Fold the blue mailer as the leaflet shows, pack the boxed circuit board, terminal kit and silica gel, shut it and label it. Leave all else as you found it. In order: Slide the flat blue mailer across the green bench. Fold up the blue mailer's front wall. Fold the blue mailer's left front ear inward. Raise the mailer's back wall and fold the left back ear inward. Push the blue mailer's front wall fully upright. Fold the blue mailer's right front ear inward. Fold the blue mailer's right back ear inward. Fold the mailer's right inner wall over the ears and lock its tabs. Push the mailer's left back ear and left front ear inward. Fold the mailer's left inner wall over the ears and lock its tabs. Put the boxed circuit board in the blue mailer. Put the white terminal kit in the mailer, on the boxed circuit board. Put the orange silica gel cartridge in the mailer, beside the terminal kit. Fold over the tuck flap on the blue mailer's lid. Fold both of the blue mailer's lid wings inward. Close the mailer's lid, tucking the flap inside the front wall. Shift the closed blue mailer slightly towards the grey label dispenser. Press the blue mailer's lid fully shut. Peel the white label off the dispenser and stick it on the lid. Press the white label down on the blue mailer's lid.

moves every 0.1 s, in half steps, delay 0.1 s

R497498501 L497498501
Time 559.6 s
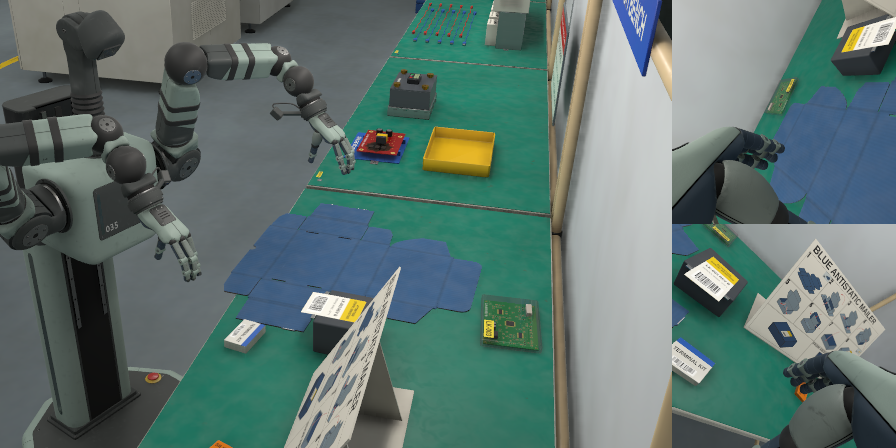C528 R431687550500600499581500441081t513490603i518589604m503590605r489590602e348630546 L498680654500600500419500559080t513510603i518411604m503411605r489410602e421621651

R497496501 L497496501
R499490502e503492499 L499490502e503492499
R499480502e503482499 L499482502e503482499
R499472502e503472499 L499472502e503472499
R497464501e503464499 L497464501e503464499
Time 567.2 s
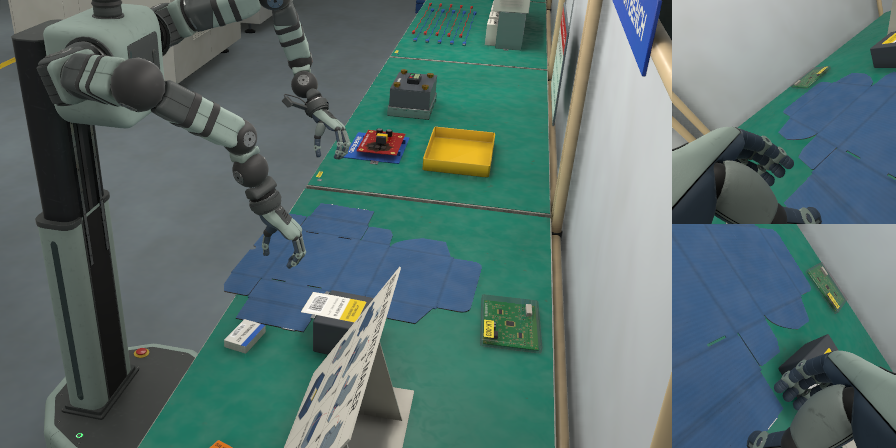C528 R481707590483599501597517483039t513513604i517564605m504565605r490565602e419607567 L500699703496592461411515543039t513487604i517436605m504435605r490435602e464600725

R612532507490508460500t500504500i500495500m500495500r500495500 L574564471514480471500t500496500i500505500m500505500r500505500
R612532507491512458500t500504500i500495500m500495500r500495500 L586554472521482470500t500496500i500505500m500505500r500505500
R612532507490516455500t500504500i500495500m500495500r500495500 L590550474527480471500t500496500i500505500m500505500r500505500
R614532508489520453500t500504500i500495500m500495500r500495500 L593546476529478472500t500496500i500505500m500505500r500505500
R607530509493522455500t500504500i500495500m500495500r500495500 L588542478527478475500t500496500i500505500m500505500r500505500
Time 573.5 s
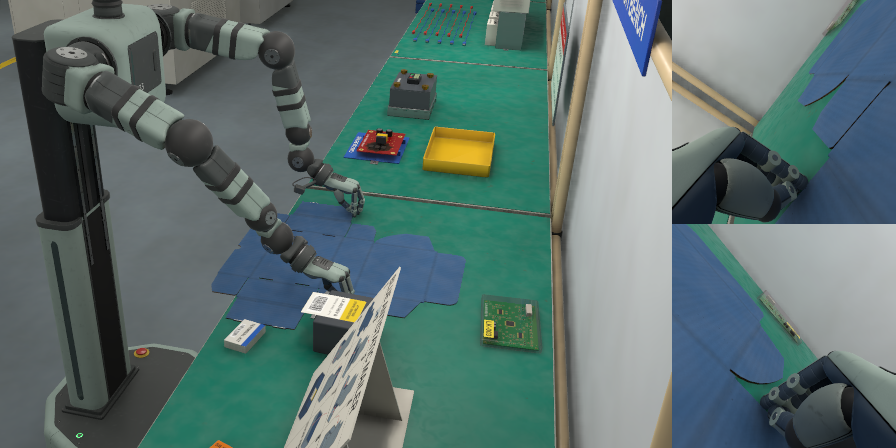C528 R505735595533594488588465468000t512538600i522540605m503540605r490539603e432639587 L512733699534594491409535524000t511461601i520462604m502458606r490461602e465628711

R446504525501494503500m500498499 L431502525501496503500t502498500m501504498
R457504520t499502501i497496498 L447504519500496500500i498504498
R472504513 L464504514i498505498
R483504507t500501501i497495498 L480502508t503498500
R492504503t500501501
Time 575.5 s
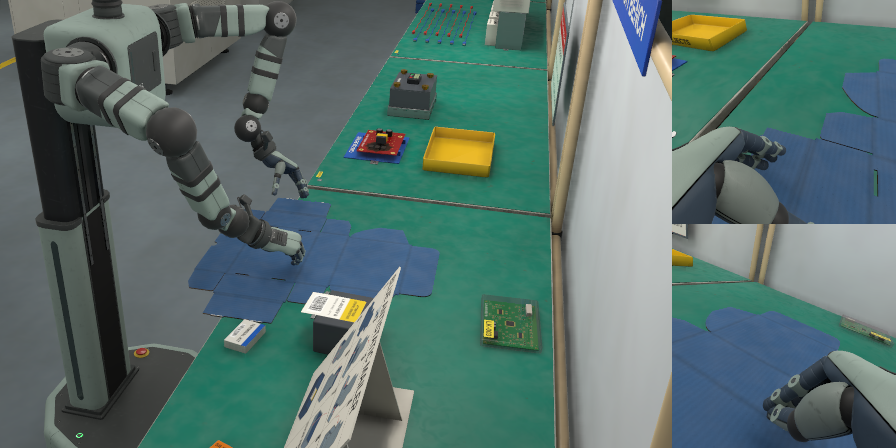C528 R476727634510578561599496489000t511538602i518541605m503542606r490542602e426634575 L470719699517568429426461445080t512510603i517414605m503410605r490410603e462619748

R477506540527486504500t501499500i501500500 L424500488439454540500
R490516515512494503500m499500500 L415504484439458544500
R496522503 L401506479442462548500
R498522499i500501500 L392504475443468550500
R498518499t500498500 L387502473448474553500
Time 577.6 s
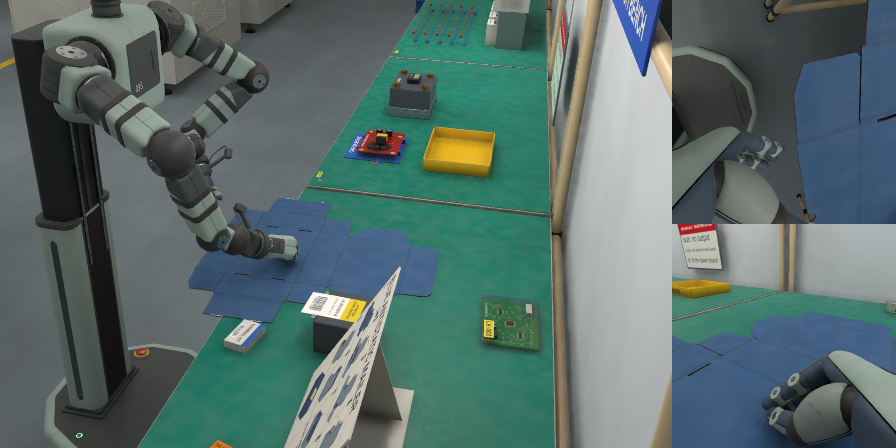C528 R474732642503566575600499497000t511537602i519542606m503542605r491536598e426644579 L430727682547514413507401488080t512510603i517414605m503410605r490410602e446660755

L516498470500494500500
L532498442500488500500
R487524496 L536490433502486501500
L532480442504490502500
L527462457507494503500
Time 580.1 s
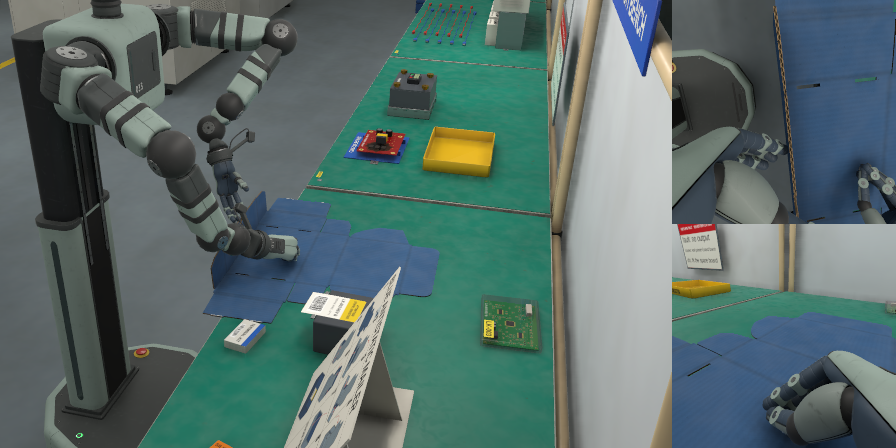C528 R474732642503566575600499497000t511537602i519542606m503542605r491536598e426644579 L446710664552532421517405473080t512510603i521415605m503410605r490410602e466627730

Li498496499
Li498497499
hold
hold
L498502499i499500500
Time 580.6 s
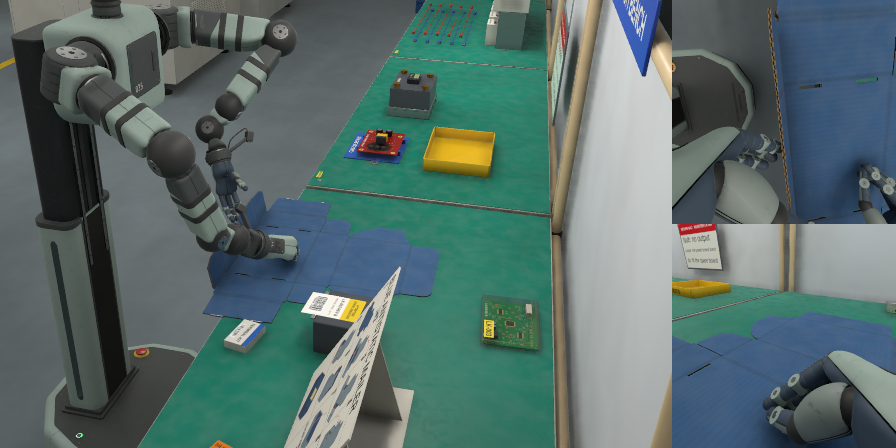C528 R474732642503566575600499497000t511537602i519542606m503542605r491536598e426644579 L446710664552532421518405473080t512510603i518410604m503410605r490410602e466627730

hold
hold
hold
L501508529502514501500
L503514559504528502500i501501500e486484589
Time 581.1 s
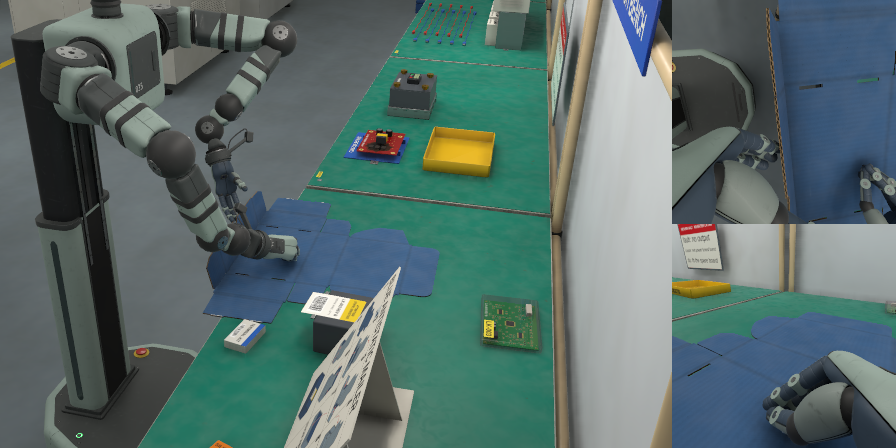C528 R474732642503566575600499497000t511537602i519542606m503542605r491536598e426644579 L446711666549533419517406471080t512510603i517410604m503410605r490410602e465627734

L506514576502536501500e479474596
L509514584501542503500e471466599
L511516587502550501500e465458592
L510514571502560501500
L515506547500566500500
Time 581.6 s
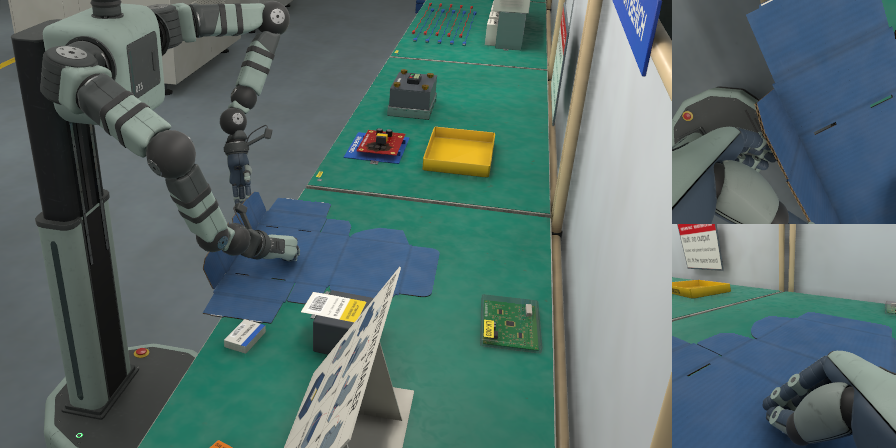C528 R474732642503566575600499497000t511537602i519542606m503542605r491536598e426644579 L448715687512534407504406466080t512510603i518411604m503410605r490410602e458617757

L526500530499558502500
L537492515499544502500
L546482496502526501500
L553476477
L550476455
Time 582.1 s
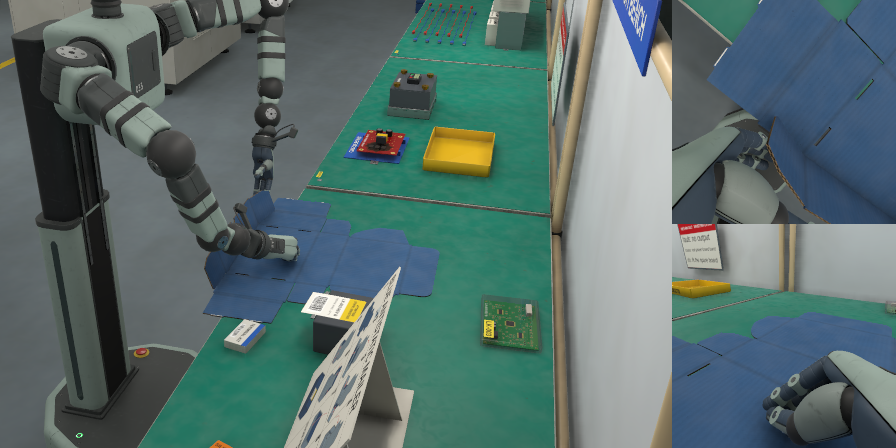C528 R474732642503566575600499497000t511537602i519542606m503542605r491536598e426644579 L457712689480534408493406466080t512510603i517410603m503410605r490410602e459608752

L541480442
L522486431498500499500
L502492426
L480500431i501502500
L468506438i500501500
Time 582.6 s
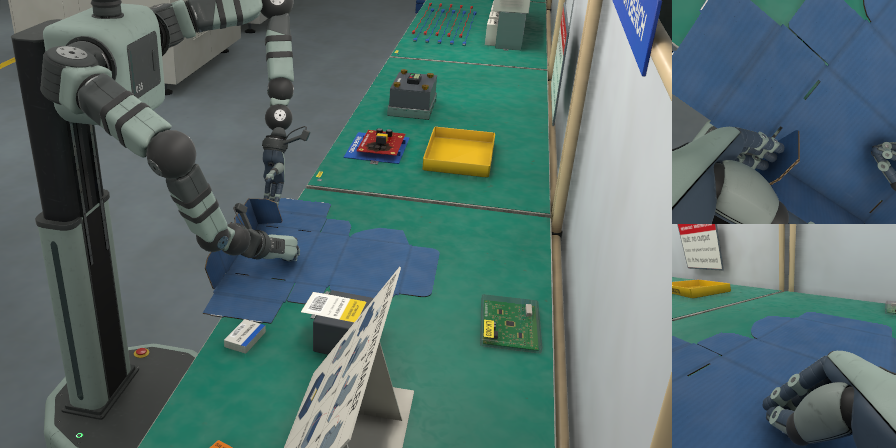C528 R474732642503566575600499497000t511537602i519542606m503542605r491536598e426644579 L461710673480534408493406467080t512510603i518411604m503410605r490409602e463607741

L470508457r500501500
L484504479i500499501
L509498513
L529492542r499501500
L526494575
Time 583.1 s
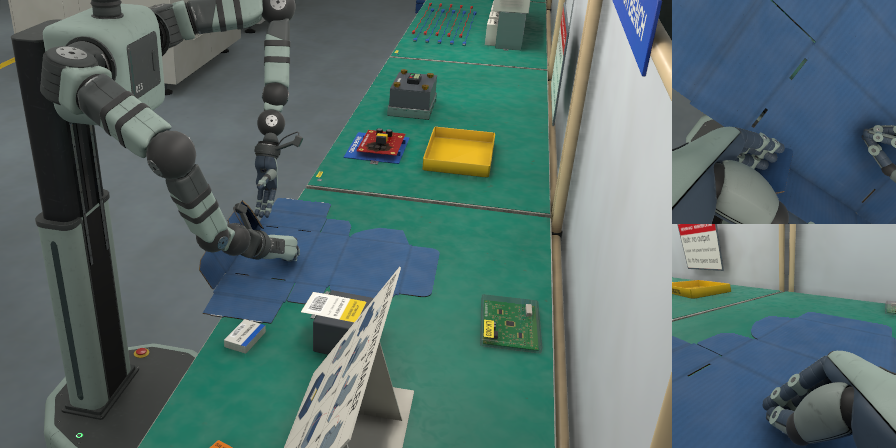C528 R474732642503566575600499497000t511537602i519542606m503542605r491536598e426644579 L460710671480534408493406467080t512510603i518411604m503410605r490410602e463607740

L520500587503500499500
L542504569514500498500
L577504539527500495500r500499500
R485526495 L597502515535500492500
L603504507537500493500
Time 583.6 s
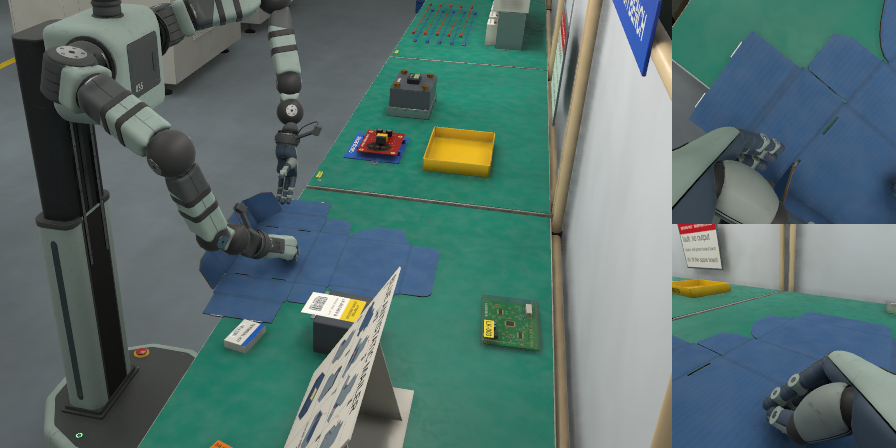C528 R474732642503566575600499497000t511537602i519542606m503542605r491536598e426644579 L476711687481549415489413452080t512510603i518411604m503410605r489410602e462602740

L602512500534498494500
L600520495532498493500
L598524489530500492500
L592522488528500493500
L557514492517500497500
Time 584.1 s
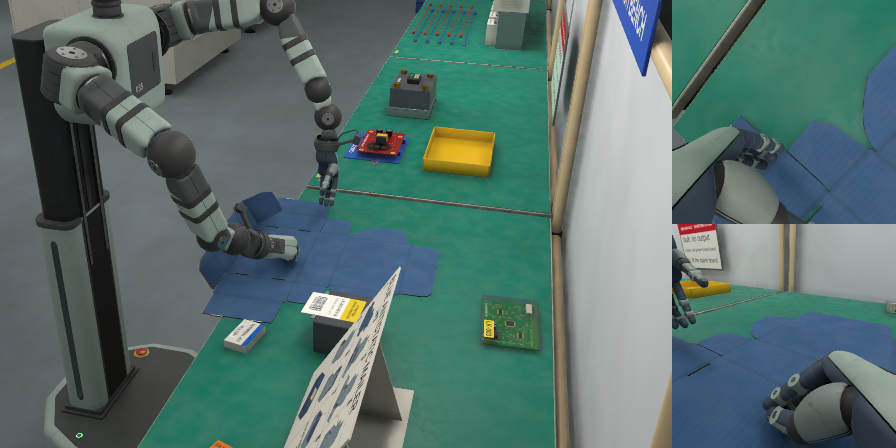C528 R474732642503566575600499497000t511537602i519542606m503542605r491535598e426644579 L502717686485572433485431429080t512510603i518411604m503410605r489410602e465608719

L520504496
hold
hold
L499512497
L500526496501500498500
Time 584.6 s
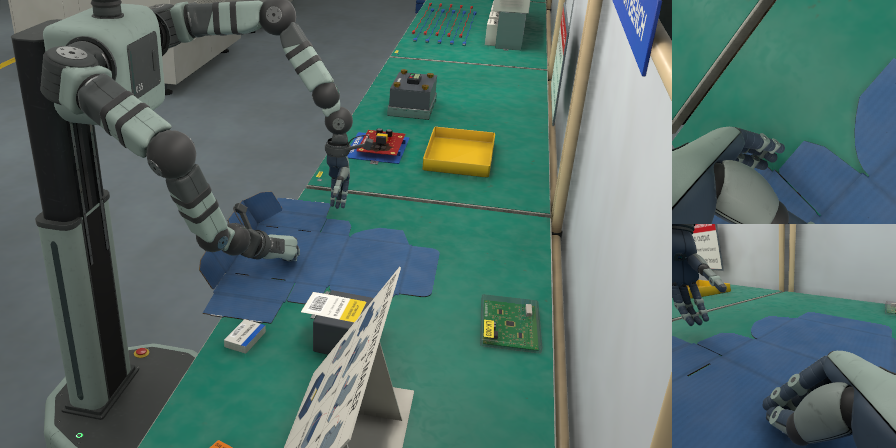C528 R474732642503566575600499497000t511537602i519542606m503542605r491536598e426644579 L505718685486574434485433427080t512510603i518411604m503410605r489410602e466610717

L498532495
L498530495
L497522492
L496514489
L497504488
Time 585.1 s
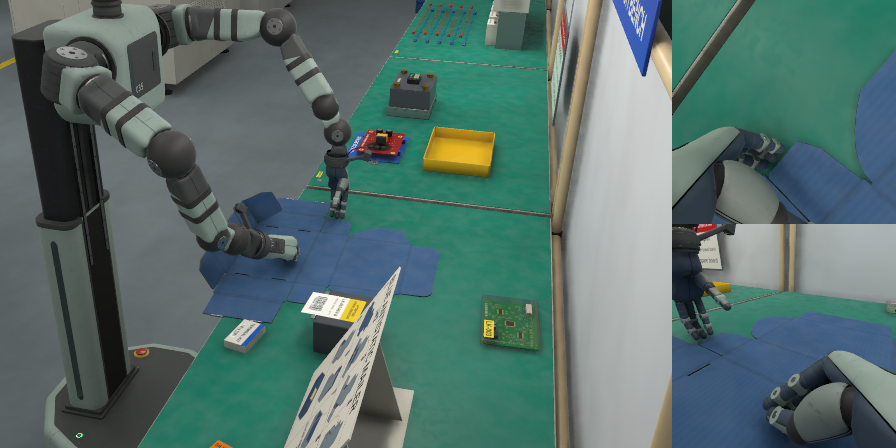C528 R474732642503566575600499497000t511537602i519542606m503542605r491536598e426644579 L505725684486575435484433427080t512510603i518411604m503410605r489410602e466616715

L495502482
L495500482
L494498484497500501500
L495492487m501503501
L496484489495500502500
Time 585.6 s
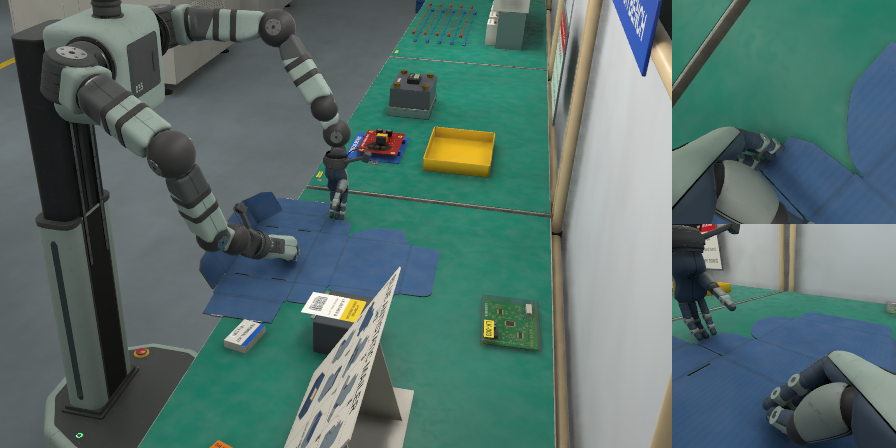C528 R474732642503566575600499497000t511537602i519542606m503542605r491535598e426644579 L504724681486575435484434427080t512510603i518411604m503406604r489410602e466616714

L497480492493500501500m500507502
L499476493491500500500m500509502
L497470492486500502500m500510502
L496462489480502506500m500511503
L496460485472502507500m500513503
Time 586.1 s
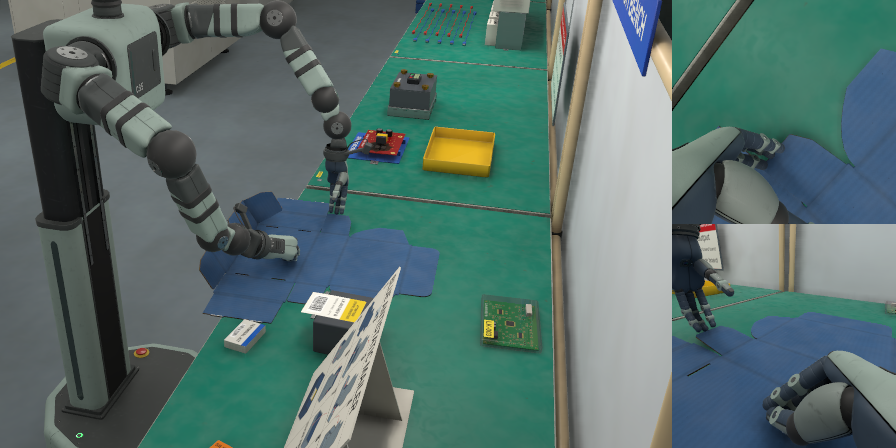C528 R474732642503566575600499497000t511537602i519542606m503542605r491535597e426644579 L504717681485568429486427433080t512510603i518411604m504404604r489410602e466611719

L496458480468500507500m500514503
L493458477463500507500m500516503
L492462470459502507500m500517503
L491472458461502508500m500515503
L491484454468500507500
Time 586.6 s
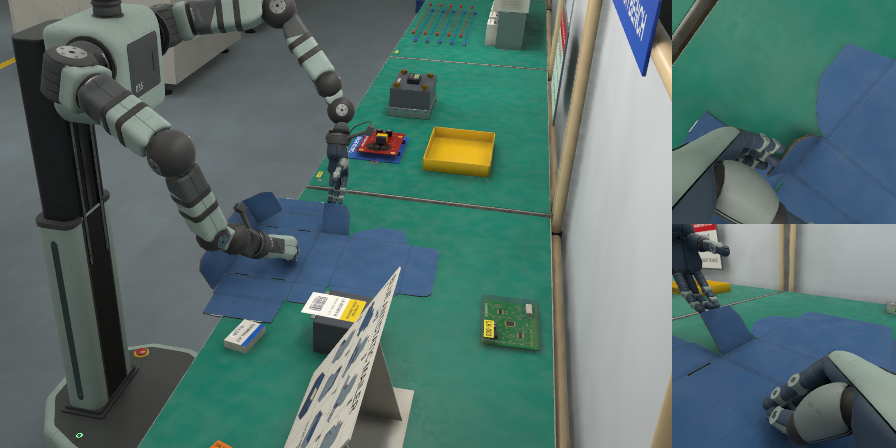C528 R474732642503566575600498497000t511537602i519542606m503542605r491536598e426644579 L503706676481544412491410457080t512510603i518411604m503421606r489410602e465610732

L489496448479498503500m500499500
L487508443488500501500m501495500
L486524440m501491499
L487538443m501487499
L490552451m500483499
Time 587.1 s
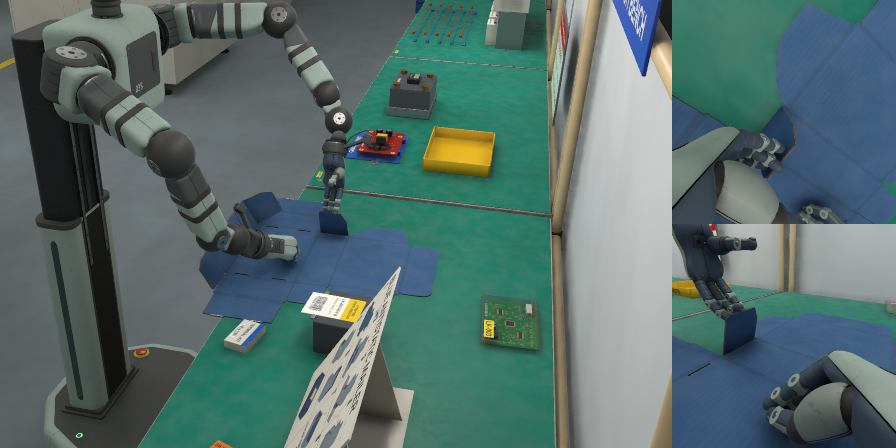C528 R474732642503566575600498497000t511537602i519542606m503542605r491536598e426644579 L500709661480534408493406466080t512510603i518411604m504421607r489410602e466617728

L494550466m500486498
L501510507m500490498
L509472551
L515474580
L513500584m500501500
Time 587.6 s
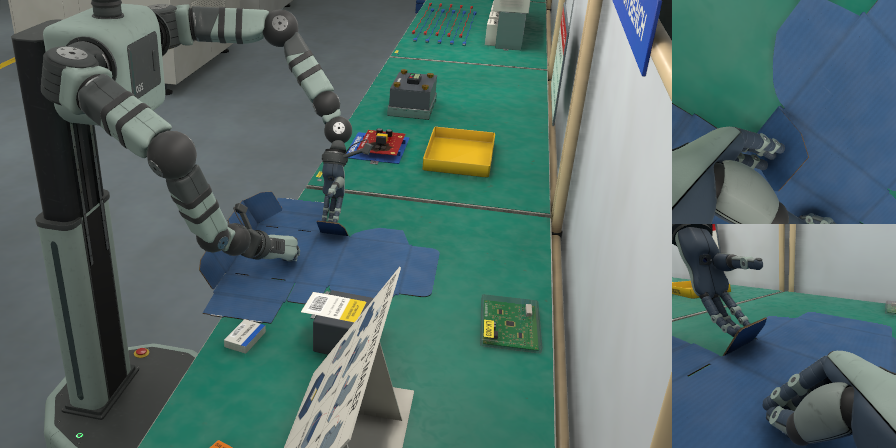C528 R474732642503566575600499497000t511537602i519542606m503542605r491536598e426644579 L501711667480534408492406467080t512510603i518411604m504405604r489410602e466618730

L507510554m500504501
L503504517m500505501
hold
L499498497
hold
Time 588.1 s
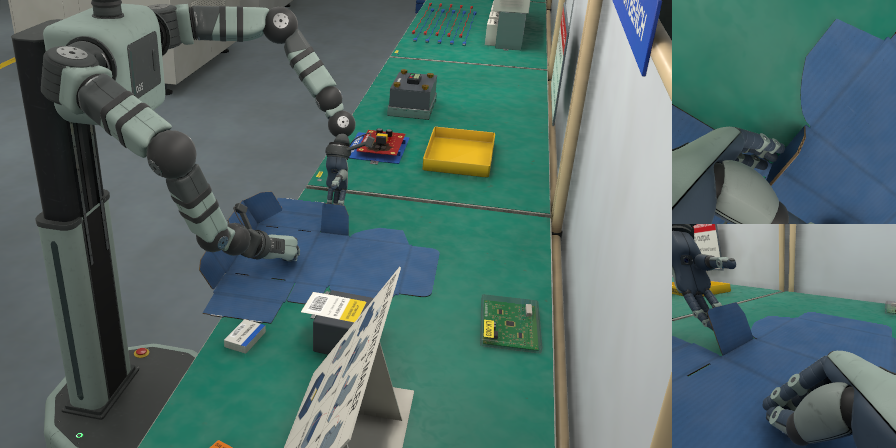C528 R474732642503566575600499497000t511537602i519542606m503542605r491535598e426644579 L503712674480534408493406467080t512510603i518411604m504410605r489410602e466619734

L502500501497498496500
L517504506484496477500
L532506513468496456500
L539506516460494443500
L541506515462492444500
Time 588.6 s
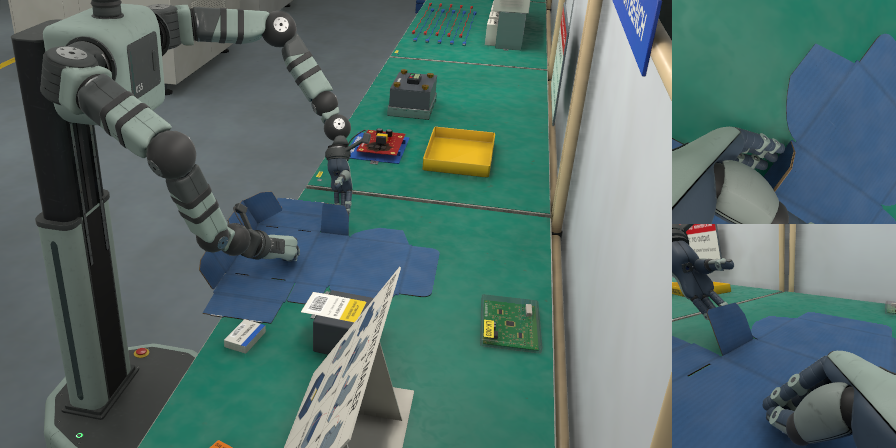C528 R474732642503566575600499497000t511537602i519542606m503542605r491535598e426644579 L509713675490519402468406485080t512510603i518411604m504410605r489410602e463626743

L539506506471494455500
L535508492479496470500
L523506475490498484500
L511506463
L501502456
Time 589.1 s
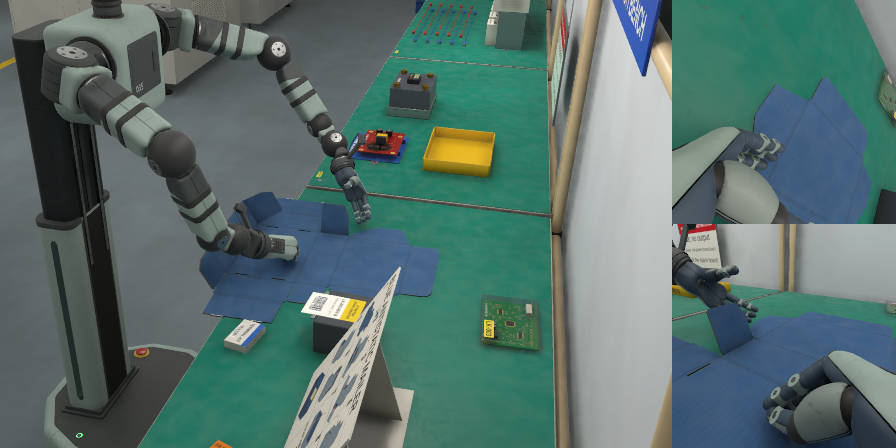C528 R474732642503566575600499497000t511537602i519542606m503542605r491535598e426644579 L517714672496504400446416499080t512510603i518411604m504410605r489410602e461640742

L491502454
L486500464
L480496477499500497500
L475492492499502493500
L471488501502502487500
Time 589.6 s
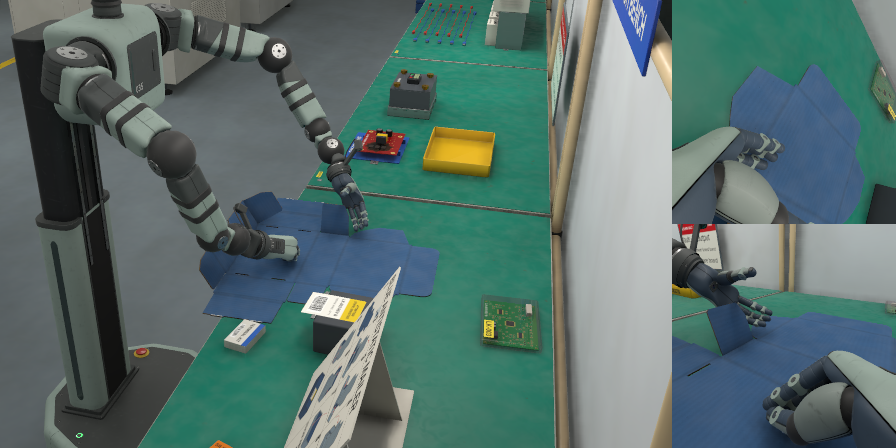C528 R474732642503566575600499497000t511537602i519542606m503542605r491535598e426644579 L513713665496503400445417500080t512510603i518411604m504410605r489410602e462639740

L466484506501504480500
L461476503500506473500
L457478506499508471500
L454478504499508471500r499502501
L450482507499508471500
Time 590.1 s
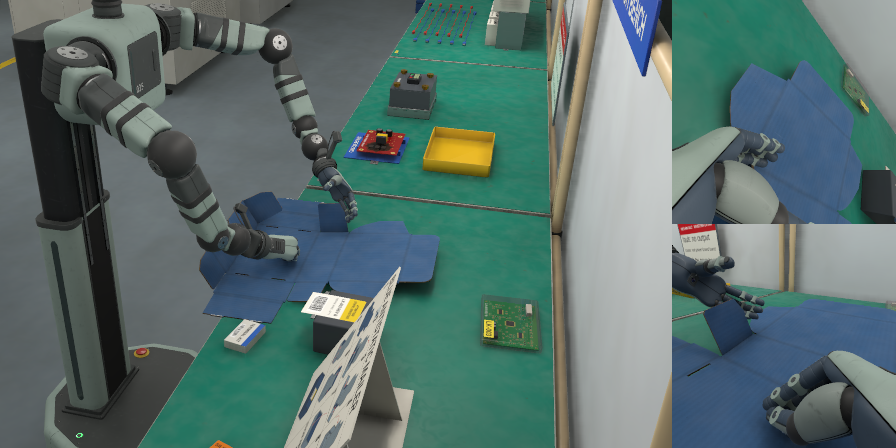C528 R474732642503566575600499497000t511537602i519542606m503542605r491535597e426644579 L504708667492503400426433504080t512510603i518411604m504410605r491407601e461635746

L448486506499508471500r498505502
L447492508497508470500
L446498507497508470500r497508502
L445502509498508472500
L442506510498508472500r496509503
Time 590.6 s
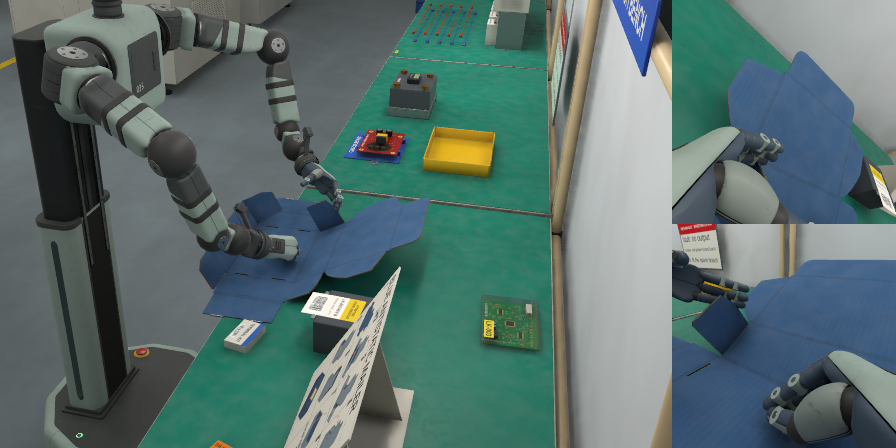C528 R474732642503566575600499497000t511537602i519542606m503542605r491535597e426644579 L492704669487503401410458511080t512510603i518411604m504410605r493408601e459639749

L443510508497508474500m499500500
L444516506499508475500
L444522506499508475500r495507502
L446526505496508476500r493506502
L446528505496508476500
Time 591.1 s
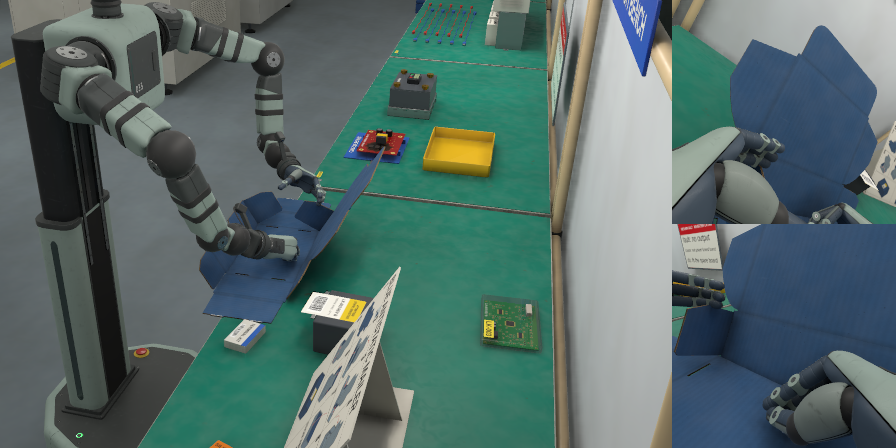C528 R474732642503566575600499497000t511537602i519542606m503542605r491536598e426644579 L479706672482503402402486517080t512510603i518411604m504410605r493413603e455649750

L452528504497508479500r492503501e472552502
L469522501499506488500r493501500e478534505
Lr493500500
L496510500r493498500
Lr492497499
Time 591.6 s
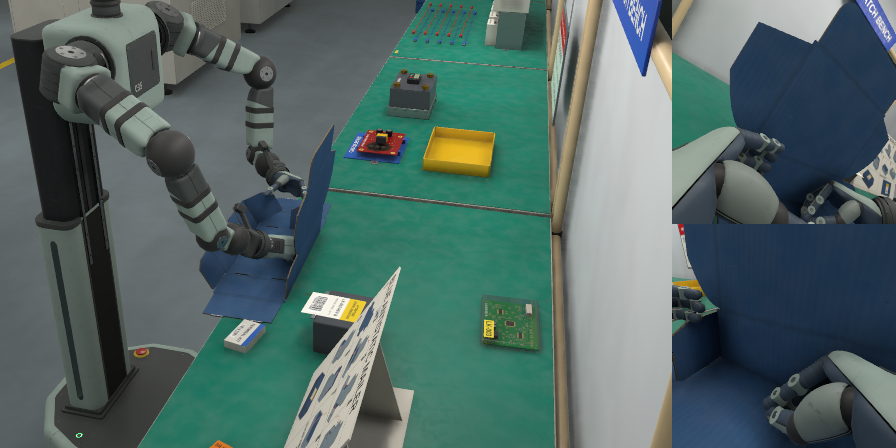C528 R474732642503566575600498497000t511537602i519542606m503542605r491536598e426644579 L473709672480503402402498520080t512510603i518411604m503410605r491415603e451655750

R484520492498502504500t499499500r499505503 Lr492497499
R476490475496512505500t499488503i502510502m500510502r498515507 Lr492496499
R467456458491522505500t499469504i502530503m498532504r497531508 Lr492495499
R466430451493526501500t500455500i502542499m500539501r498544503 Lr491495498
R460424459496522500500t501463497i500537496m501535497r501534499 Lr491495498
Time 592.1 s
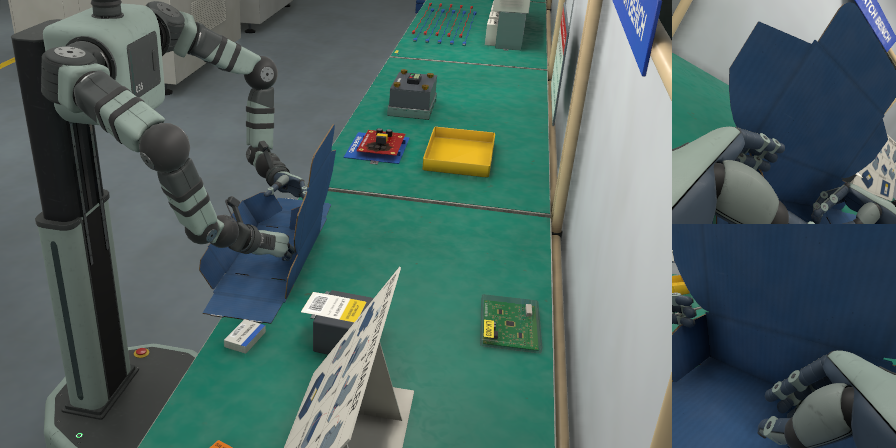C528 R469724635511570571599500484046t510510606i521568609m502570609r488567607e423634571 L473709672480503402402499520080t512510603i518411604m503410605r491413603e451655750

R439438469i498522495r502519497 Lr491495498
R421452476500504500500t501492498i498511497r501510497 Lr491495498
R411462477m500503499
R409468481t501499500e438492453 Lr490496498
R409488492t501500500e438518462
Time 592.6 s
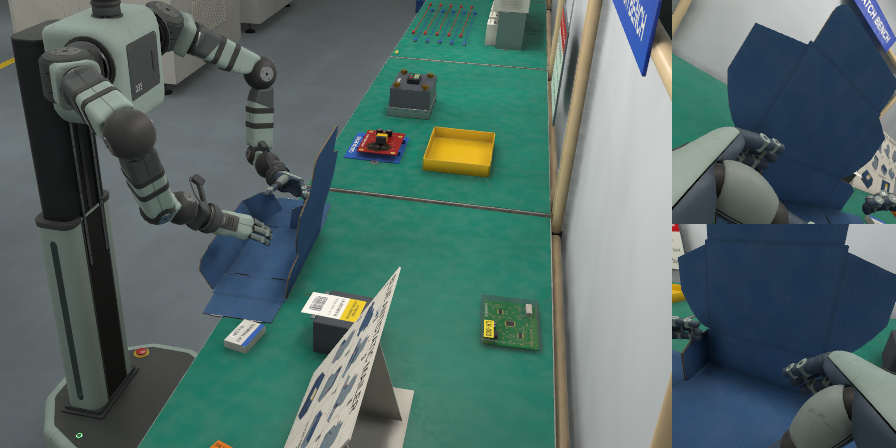C528 R448711628515571569598500479081t511489603i519589604m503589605r489590603e409626558 L473709672480503402402499520080t512510603i518411604m503410605r490410602e451655750

R412514503i499500500e453542478
R432542508
R459562507 Lr490497499
R494562504
R525548499
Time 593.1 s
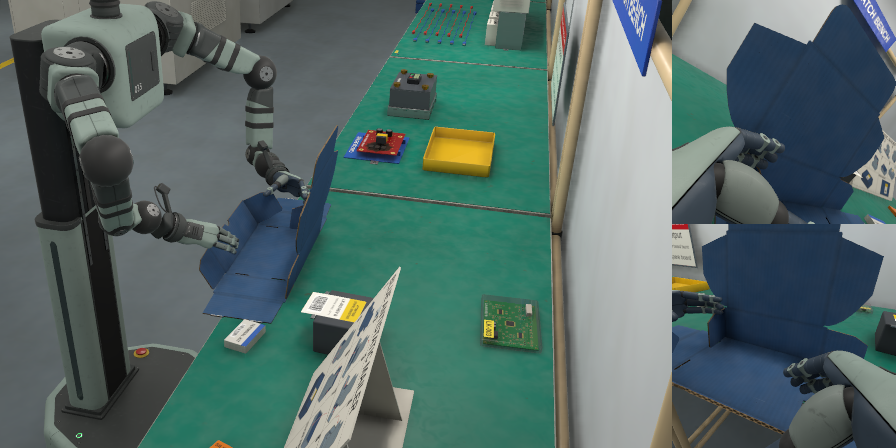C528 R434721629514571569598501479081t512489603i518589604m503589605r489590602e404640558 L473709672480503402402499520080t512510603i518411604m503410605r490410602e451655750

R545526493 Lr490497499
R555506491 L499514502501502503500
R558496490 L496518503499504493500e485524499
R554496488498500499500t500501501 L494524504497506483500e472542498
R534496494 L493528505496506476500r490498499e465552494
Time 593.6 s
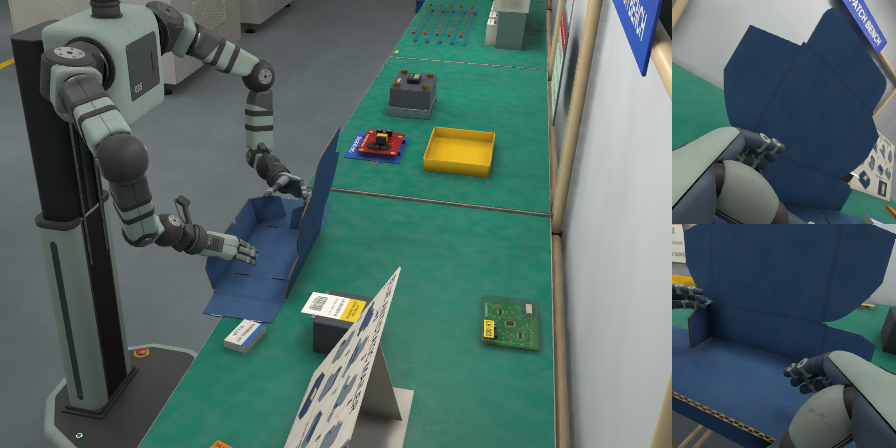C528 R448724626515571569598500479081t513488602i518589604m503589605r489590602e410637560 L472710672478503403403509522080t512510603i518411604m503410605r490409602e448660750

R514498498t500503501 L493528505496508476500e460554490
L492528503497506479500e461550488
L493528501498504486500r490501500e464544487
R499502502 L495528497500504496500e472534489
L495528496503502504500r490504501e480522491
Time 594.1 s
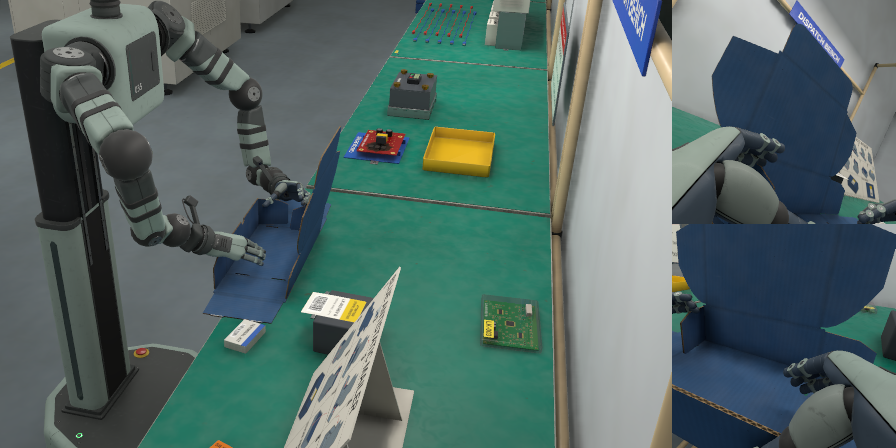C528 R449724626515571569598500479081t513490603i518589604m503589605r489590602e410636561 L471713672474503403408531525080t515509604i518411604m503410605r490406601e440671747

Rt500499500 Lr490505501
Lt496502499
Lt494503499r489506501
Lr489506502
Lt492504498
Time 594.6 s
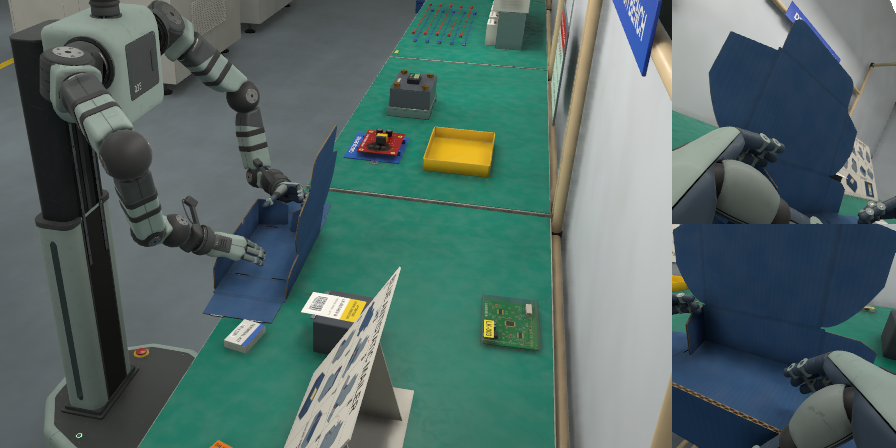C528 R449724626515571569598500479081t513489603i518589604m503589605r489590602e411636561 L471713671474504403409531526080t517510604i518411604m503410605r490409601e440671747

Lr489505501
Lt492504498r489505501
R501500503 Lt492504498
Lt491504498
Lr488503500
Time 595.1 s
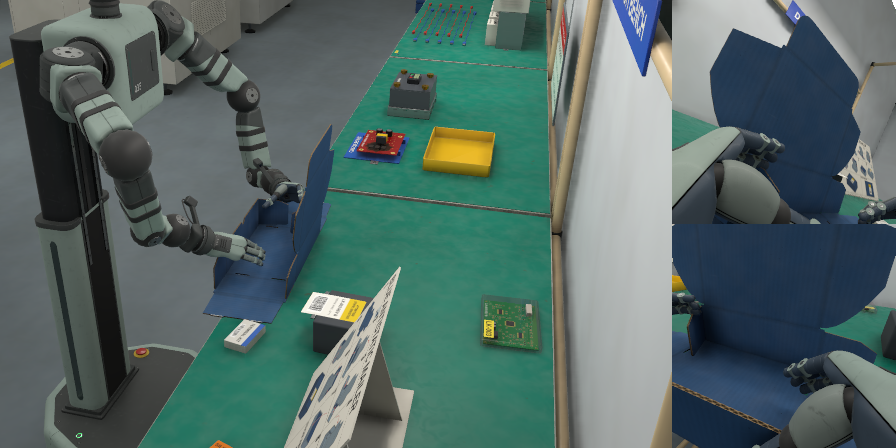C528 R449724626515571569598500479081t513489603i518589604m503589605r489590602e411636561 L471713671474504403408531526080t516510603i518411604m503410605r490411603e440671747

Lt490503498
L494524504t490503498
L494522504t489503498
hold
L494522504t489503498r489502500
Lr489502500
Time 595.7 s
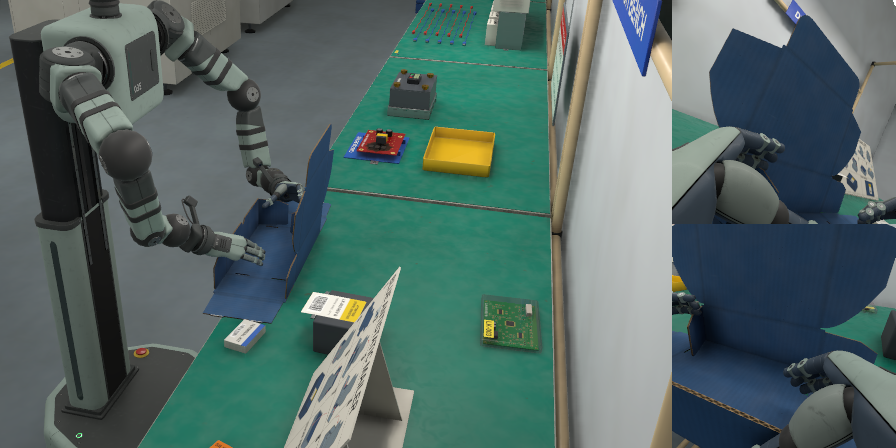C528 R449724626515571569598500479081t513489603i518589604m503589605r489590602e411636561 L471713671474504403408530526080t513510603i518411604m503410605r489411602e440670747

L496522505
hold
Lr489501500
R503502490514500498500
R504510469539500492500 L496520505t492502498
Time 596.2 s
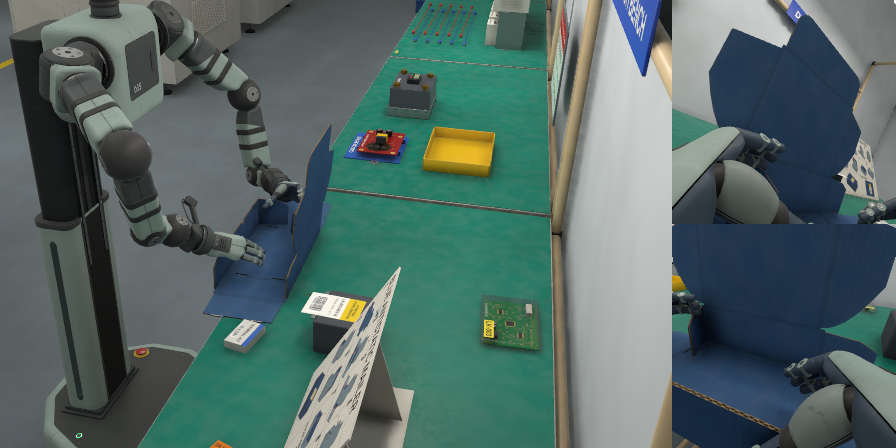C528 R449724625515568572598500479081t513489603i518589604m503589605r489590602e410637561 L471713671474504403408530526080t512511603i518411604m503410605r489410602e441670747

R501514447549498490500 L496518505
R494516433542498491500 Lt493502498r490502500
R506512436527498495500
R528508447t499501500 Lt496502499
R553504472 Lt497502499
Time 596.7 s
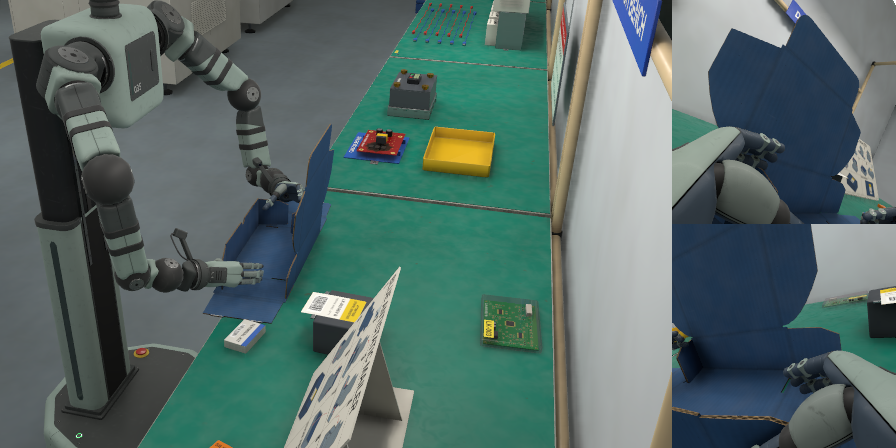C528 R452726610519542589598500479081t513489603i518589604m503589605r489590602e402648560 L471713671474504403408530526080t509511603i518411604m503410605r488410602e440670747

R567502508 L495520506t497502499r491502500
R565500540t499502501 L496522505t497502499
R552498567
R527500542t500504502
R500500473t501506502 Lr491502501
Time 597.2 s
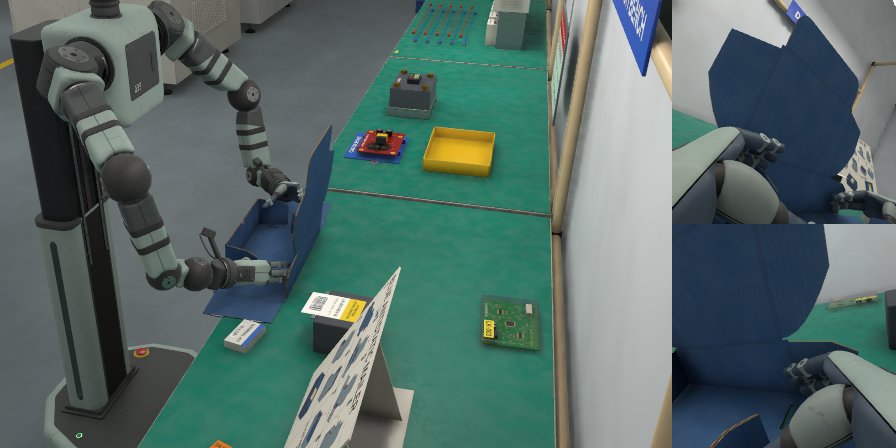C528 R465727617518542589598500480081t510486602i518589604m503589605r489590602e409649565 L471713671474504403408530526080t513511603i518411604m503410605r489410602e440670747

R486500418500496500500t503507502 Lr492502501
R482502398500486500500t502501500
R492500410500478500500t501498500
R504500431497476501500e478536505
R513500451497476501500e479550516 Lt494501498
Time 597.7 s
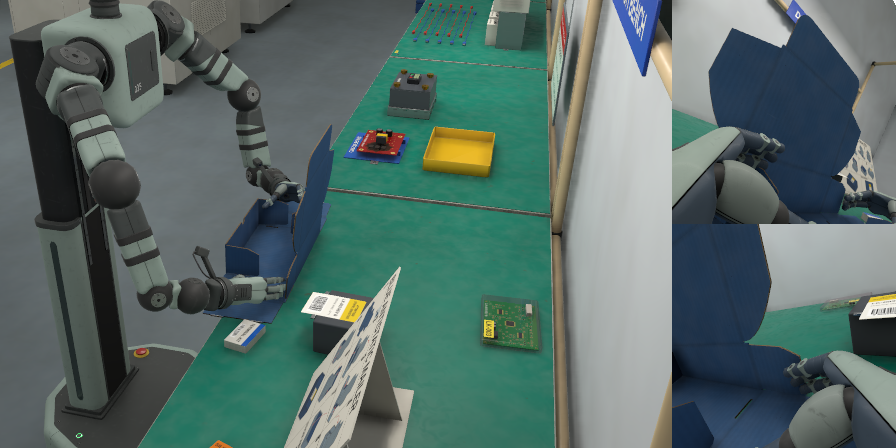C528 R463727596507542591600500493081t513490603i518589604m503589605r489590602e402654563 L471713671474504403408530526080t513511603i518411604m503410605r489409602e440670747

R518500458497476501500e482564533 Lr492502500
R526502473497476501500e501566554 L495518506
R536502489497478501500e527550564 L497516505t496501499r490502500
R542500500498478499500 Lt499501500
R529496523e533506533 L497520505t501500500r490502500
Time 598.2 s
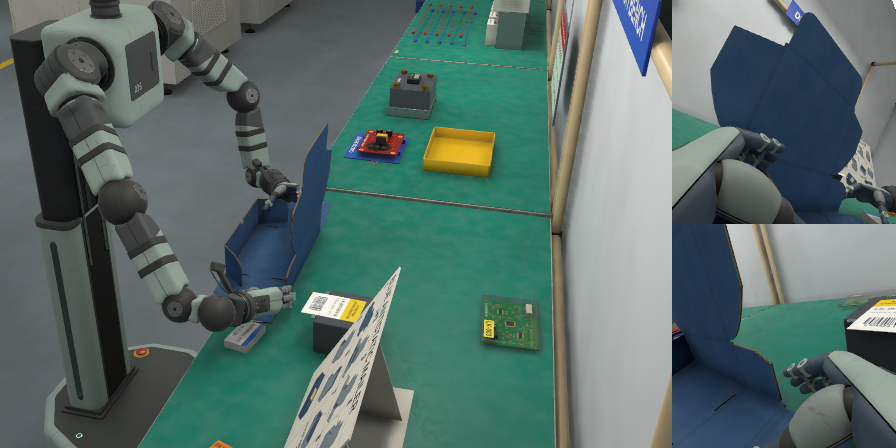C528 R470727589487543589599500514081t513490603i518589604m503589605r489590602e406667577 L471714671474504403408531526080t508511602i518411604m503410605r491410602e440671747

R507496550500498500500e499482479 Lt500500499
R490496562500506500500e486460447 L496520505t499500500r489502500
R474496554503516499500e486440436 Lt501500500r488502500
R461498541504522500500 L498520504t499500500r488502500
R455500534502524501500 Lt499500500r487502500
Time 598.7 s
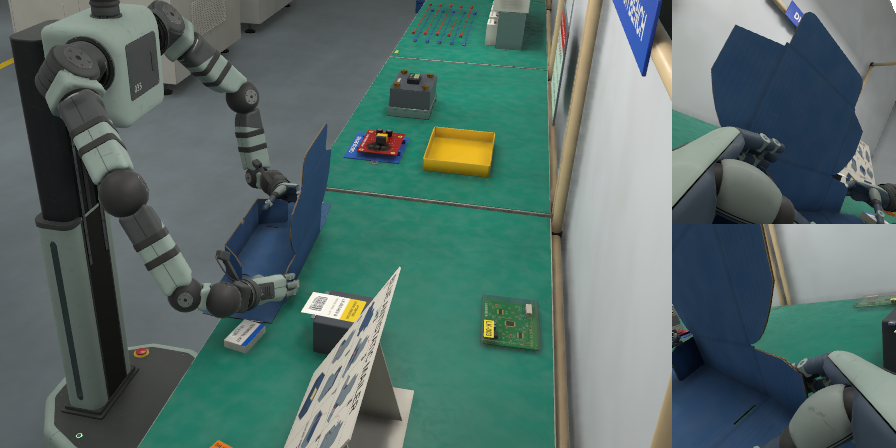C528 R467726602494542591600499506081t513490603i518589604m503589605r489590602e404656566 L471714671474504404409531526080t511510602i518411604m503410605r491411602e439672746

R458500546502528501500 L498520504t498500500
R472500573503538499500 Lt500501500
R488500594500538500500 Lt498501500r486500500
R504500597500522500500i501498501 Lt499501500
R514500591 Lt496501499r486501499
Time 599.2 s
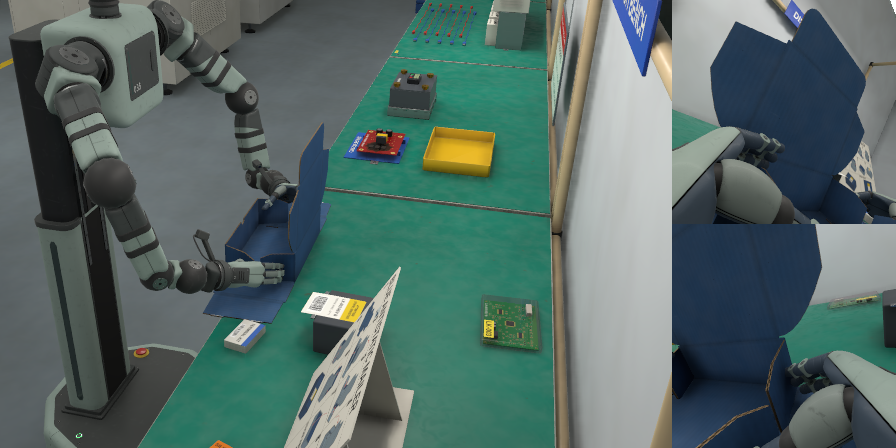C528 R461727619520543588598500478081t512489603i517590604m503589605r489590602e403651562 L471714670474504404409531526080t513509603i518411604m503410605r490410602e439672746

R518500584t501500500i501498501 L499522506t497501499r486501499
R515500562 Lt496502499
R508500526
R498500481 L497522507t497502499
R490500438t501499500 L497520507
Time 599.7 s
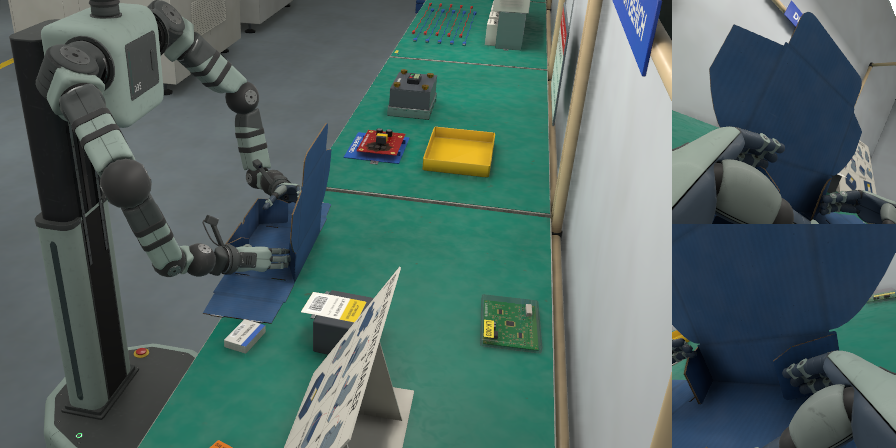C528 R463727628519542589598500479081t513490603i518588605m503589605r489590602e407653566 L471714670474504404409531526080t514508604i518411604m503410605r490410602e439672746

R481500409 Lt495502498r485502500
R479500399i500501499
R481498414 Lt497502499
R489500453 Lt500502499
R499500488499500502500i500503499 Lt499500500r485503500
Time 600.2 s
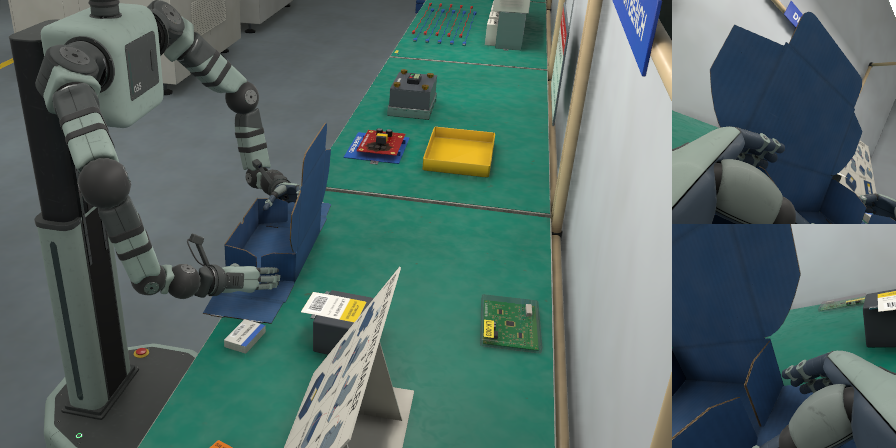C528 R458726607519542589598499479081t513489603i518586605m503589605r489590602e399650559 L471714671474504404409532526080t511510602i518411604m503410605r490409602e439672746

R503500504 Lt501500500
Lt499499500
L500522504
Lt500499500
R477496491509514509500 Lt498500500
